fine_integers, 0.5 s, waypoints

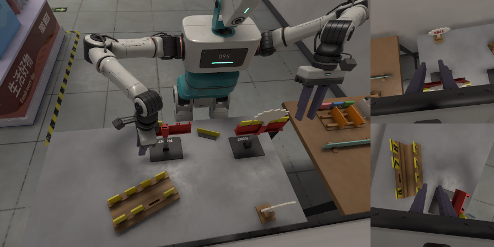R 470 -377 1015, 2 -21 -98, -98 -18 1, 28. L 489 199 1175, 42 0 -91, 0 -100 0, 35. Base. Camera 807 -293 1676, -54 13 -83, 14 99 6
46962,-37675,101460,22926,-19105,2342,2795,48869,19932,117516,30641,-39,6799,3452,0,0,0

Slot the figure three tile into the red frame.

58536,-49208,89630,24581,-16925,3216,2794,48865,19940,117536,30641,-37,6787,3452,1,-8,-2
